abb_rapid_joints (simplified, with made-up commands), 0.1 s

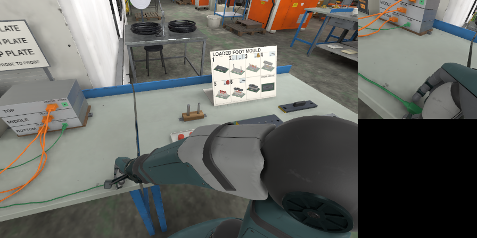R joints -40 -5 145 -3 41, 354 296 15, -9 45 -89, 99 15 -2, 15, tips 15 25 124, 15 66 125, 6 43 74. Torso joints 476. Base. Head -15 42. Camera 20 151 575, 72 -19 -67, -26 -97 0
MoveAbsJ [-40.5,-5.0,144.5,-3.2,41.1], v10, fine, tool0;
g_MoveTo 14.9;
Set_thumb [14.6,25.0,124.2];
Set_index [15.4,66.5,125.2];
Set_middle [6.1,43.4,74.5];
Set_torso [476.1];
Set_base [0.0,0.0,0.0];
Set_head [-15.1,42.0];

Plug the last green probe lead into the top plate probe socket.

MoveAbsJ [-40.5,-4.9,144.6,-3.4,41.1], v10, fine, tool0;
g_MoveTo 17.0;
Set_thumb [14.7,24.3,124.3];
Set_index [15.4,70.3,125.1];
Set_middle [6.0,43.4,74.8];
Set_base [-0.1,0.0,0.0];
Set_head [-15.0,41.8];
